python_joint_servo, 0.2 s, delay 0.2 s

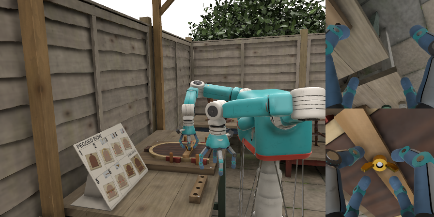R joints 96 46 -94 108 -84 70 -9, 417 -125 99, 0 0 -100, -3 -100 0, 52, tips 0 -36 123, 30 0 123, 0 29 124, -29 0 124. L joints 81 101 -77 125 -76 81 -140, 349 407 184, 0 -1 -100, -100 0 0, 102, tips 0 58 123, 57 0 123, 0 -58 123, -58 0 123. Torso joints 415. Base. Camera 522 1351 557, 3 -99 -15, -100 -2 -4
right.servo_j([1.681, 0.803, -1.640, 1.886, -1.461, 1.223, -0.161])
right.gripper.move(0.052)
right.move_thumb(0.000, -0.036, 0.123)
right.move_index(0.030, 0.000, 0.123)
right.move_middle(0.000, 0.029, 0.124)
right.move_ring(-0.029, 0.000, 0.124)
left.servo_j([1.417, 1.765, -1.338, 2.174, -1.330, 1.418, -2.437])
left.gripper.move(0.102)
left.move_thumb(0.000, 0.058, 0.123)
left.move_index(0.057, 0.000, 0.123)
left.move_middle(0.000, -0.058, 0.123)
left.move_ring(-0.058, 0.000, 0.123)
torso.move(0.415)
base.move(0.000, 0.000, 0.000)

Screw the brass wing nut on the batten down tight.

right.servo_j([1.675, 0.802, -1.644, 1.886, -1.468, 1.218, -0.161])
right.gripper.move(0.025)
right.move_thumb(0.000, -0.026, 0.122)
right.move_index(0.021, 0.000, 0.121)
right.move_middle(0.000, 0.021, 0.122)
right.move_ring(-0.021, 0.000, 0.121)
left.move_index(0.058, 0.000, 0.123)
